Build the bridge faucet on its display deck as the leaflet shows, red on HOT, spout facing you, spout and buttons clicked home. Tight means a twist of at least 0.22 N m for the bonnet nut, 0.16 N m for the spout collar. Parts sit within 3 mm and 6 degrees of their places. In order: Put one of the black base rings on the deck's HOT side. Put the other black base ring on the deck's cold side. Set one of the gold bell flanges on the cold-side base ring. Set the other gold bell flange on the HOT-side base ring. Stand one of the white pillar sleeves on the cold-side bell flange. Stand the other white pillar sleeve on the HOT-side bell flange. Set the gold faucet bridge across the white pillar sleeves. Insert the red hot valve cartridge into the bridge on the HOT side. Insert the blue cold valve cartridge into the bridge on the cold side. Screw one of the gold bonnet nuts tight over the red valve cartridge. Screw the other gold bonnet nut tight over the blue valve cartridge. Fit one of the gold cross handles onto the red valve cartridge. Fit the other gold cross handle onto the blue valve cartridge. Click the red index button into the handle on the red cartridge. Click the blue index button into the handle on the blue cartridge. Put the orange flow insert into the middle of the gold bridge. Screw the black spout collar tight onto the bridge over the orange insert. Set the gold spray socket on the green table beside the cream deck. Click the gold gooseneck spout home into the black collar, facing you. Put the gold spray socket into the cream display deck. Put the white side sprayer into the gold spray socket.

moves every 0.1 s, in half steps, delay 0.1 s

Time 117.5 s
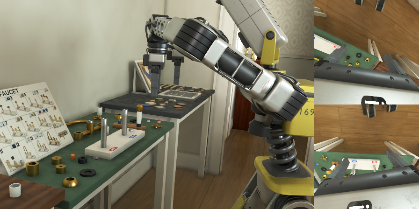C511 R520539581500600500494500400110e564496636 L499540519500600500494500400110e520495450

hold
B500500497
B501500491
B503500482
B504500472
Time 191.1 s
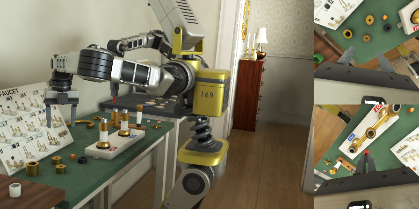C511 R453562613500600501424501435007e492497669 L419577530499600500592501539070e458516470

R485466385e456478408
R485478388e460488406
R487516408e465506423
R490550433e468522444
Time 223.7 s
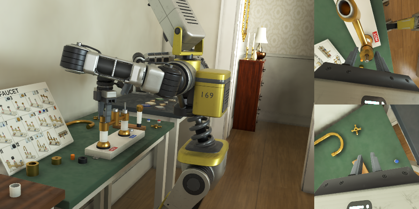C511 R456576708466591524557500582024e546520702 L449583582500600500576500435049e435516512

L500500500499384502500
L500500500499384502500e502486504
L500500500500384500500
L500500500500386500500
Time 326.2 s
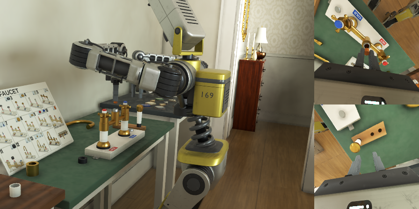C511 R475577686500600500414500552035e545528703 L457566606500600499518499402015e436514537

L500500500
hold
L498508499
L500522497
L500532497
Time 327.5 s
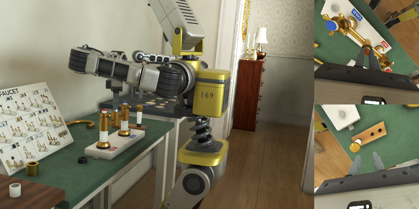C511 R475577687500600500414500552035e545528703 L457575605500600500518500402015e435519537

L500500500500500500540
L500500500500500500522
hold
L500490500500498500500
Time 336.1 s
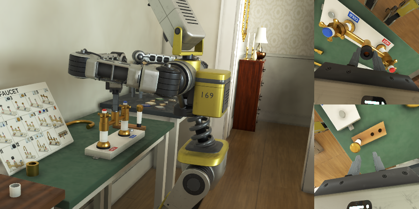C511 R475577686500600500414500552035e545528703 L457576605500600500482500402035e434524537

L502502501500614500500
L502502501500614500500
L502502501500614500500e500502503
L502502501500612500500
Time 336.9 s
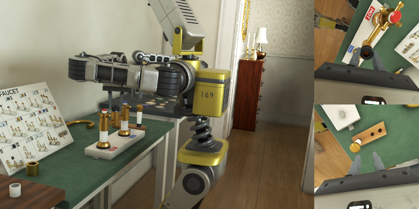C511 R475577686500600500414500552035e545528703 L457576605500600500401500512035e434526537

hold
hold
L502502501500500500514
hold
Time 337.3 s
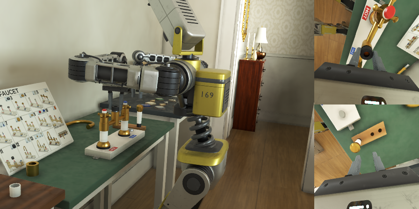C511 R475577686500600500414500552035e545528703 L457576605500600500401500515035e434526537

hold
hold
L498498499500494500500
L497498500500466500500
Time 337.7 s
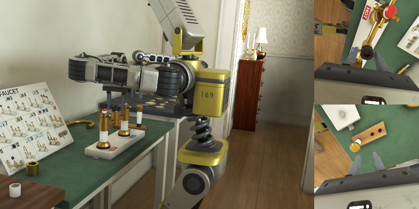C511 R475577687500600500414500552035e545528703 L457576605500600500401500515049e434526537

L499498502500434500500
L500500500500408500500
L500500500500392500500
L500500500500386500500
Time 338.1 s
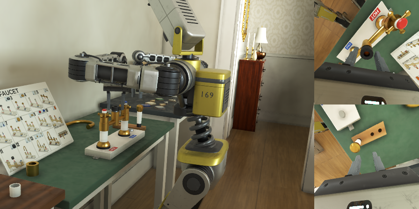C511 R475577687500600500414500552035e545528703 L457576605500600500407500462049e434525537

L500500500500386500500e502488501
L500500500500384500500
L500500500500384500500
L500500500500384500500
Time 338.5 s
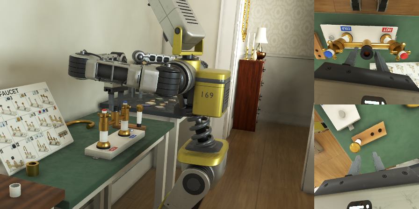C511 R475577687500600500414500552035e545528703 L457576606500600500468500405049e434523537

L500500500500384500500
L500500500500386500500
L500500500500386500500e503484503
L500500500500384500500
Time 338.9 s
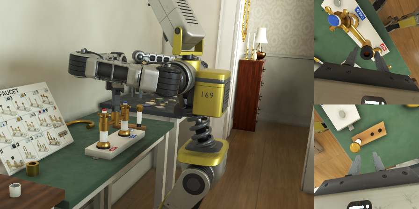C511 R475577687500600500414500552035e545528703 L457576605500600500551500414049e435521537

L500500500500384500500
L500500500502384501500
L500500500500386500500
L500500500500386500500
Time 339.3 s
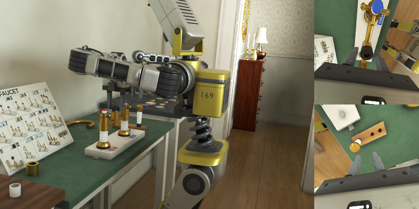C511 R475577687500600500414500552035e545528703 L457576606500600500598500483049e435519537

L500500500500384500500
L500500500500384500500
L500500500500384500500
L500500500499384502500e505480504
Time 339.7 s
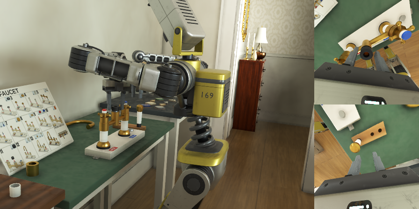C511 R475577686500600500414500552035e545528703 L457576606500600500578500563049e435517537

L500500500500386500500
L500498500500386500500
L500500500500384500500
L500500500500384500500
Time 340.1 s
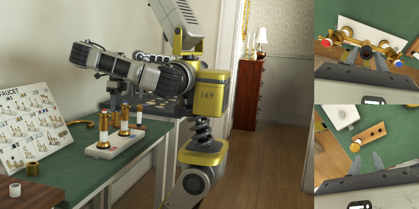C511 R475577686500600500414500552035e545528703 L457576605500600500503500600049e436513537

L500500500500388500500
L500500500500400500500
L500500500500418500500
L500500500500452500500
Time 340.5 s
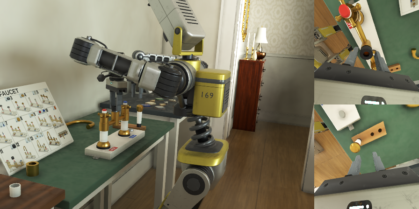C511 R475577686500600500414500552035e545528703 L457576605500600500432500573049e437510537

L502500501500482500500
hold
L500500500
L498500499500502500460
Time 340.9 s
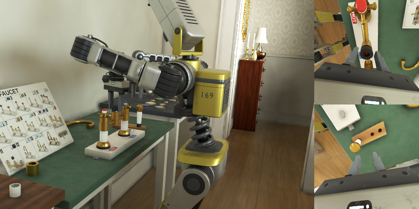C511 R475577687500600500414500552035e545528703 L457576606500600500422500562049e437510537

L500500500500500500460
L500500500500500500460
L499500502500500500490
L499500502500506500490
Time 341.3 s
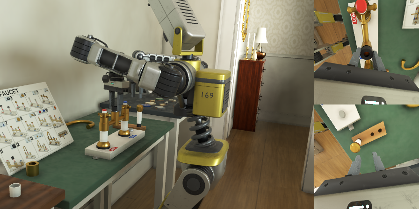C511 R475577686500600500414500552035e545528703 L457576605500600500422500562035e437510537

L499500502500534500490
L499500502500566500500e498504499
L499500502500592500500
L499500502500608500500
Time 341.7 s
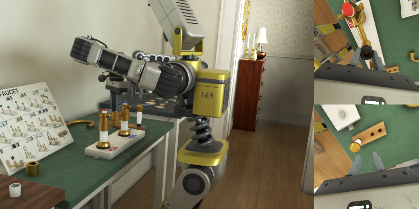C511 R475577686500600500414500552035e545528703 L457576605500600500455500589035e437511537

L499500502500616500500
L499500502500618500500
L499500502500616500500
L499500502500616500500
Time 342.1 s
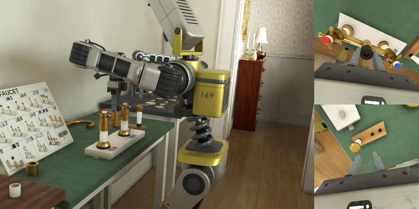C511 R475577686500600500414500552035e545528703 L457576605500600500538500592035e436515537

L499500502500616500500
L499500502500616500500
L499500502500618500500
L499500502500618500500
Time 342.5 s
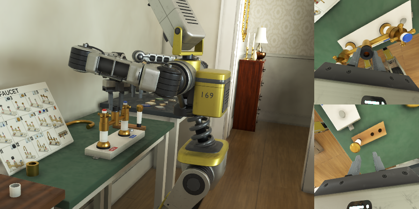C511 R475577686500600500414500552035e545528703 L457576605500600500595500531035e435518537

L499500502500616500500e498506499
L499500502500616500500
L499500502500616500500
L499500502500616500500
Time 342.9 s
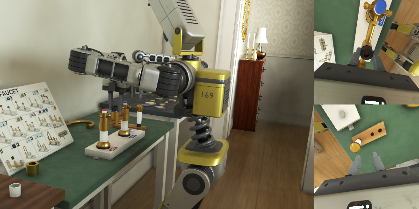C511 R475577686500600500414500552035e545528703 L457576605500600500586500448035e435520537

L499500502500616500500
L499500502500616500500
L499500502500616500500
L499500502500616500500
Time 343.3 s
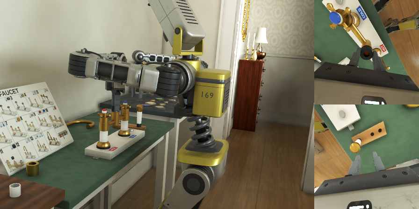C511 R475577686500600500414500552035e545528703 L457576605500600500516500401035e434523537

L499500502500616500500
L499500502500616500500
L499500502500616500500
L499500502500616500500e500500500
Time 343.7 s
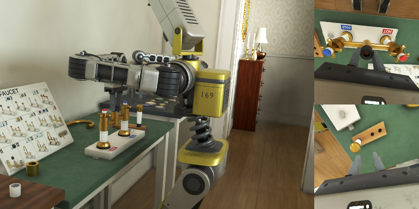C511 R475577686500600500414500552035e545528703 L457576605500600500436500423035e434525537

L499500502500616500500
L499500502500614500500
L499500502500602500500
L499500502500582500500
